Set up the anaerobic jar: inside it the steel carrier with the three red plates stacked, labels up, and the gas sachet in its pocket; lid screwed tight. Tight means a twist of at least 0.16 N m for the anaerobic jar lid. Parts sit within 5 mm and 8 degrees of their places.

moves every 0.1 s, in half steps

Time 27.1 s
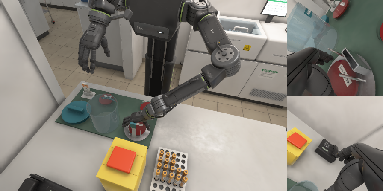C546 R466577361500600500460500408081t513490603i518589604m503590605r489590602l476588586e427526442 L494670360493598481596501473081t512520598i517405602m503402600r489401597l477405580e577584377

L499456504i500497497
L499428504i500497497
L498416519i500497497
L499420546i500497497
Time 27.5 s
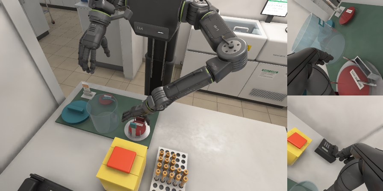C546 R466577361500600500460500408081t513490603i518589604m503590605r489590602l476588586e427526442 L494658361493598481596501473081t512520598i517405602m503402600r489401597l477405580e580577376

L497446580i500497497e511456499
L496474607i500497497e512486502
L487498621501502498500e503524503
L475512624i501497497
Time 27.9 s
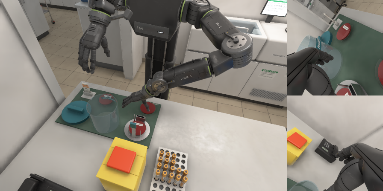C546 R466577361500600500460500408081t513490603i518589604m503590605r489590602l476588586e427526442 L493654379494598481596501472081t512520598i517405602m503402600r489401597l477405580e582573376

L452518613500500500500i501497497
L428520596i500497497
L407522577499500502500i500497497
L393524563i500497497
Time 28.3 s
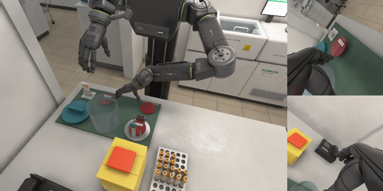C546 R466577361500600500460500408081t513490603i518589604m503590605r489590602l476588586e427526442 L480658395494598481596500473081t512520598i517405602m503402600r489401597l477405580e573585377

L388526553i500497497
L386524549i500497497e378536517
L390524545497500500500i500497497e382528523
L395522541e389524529
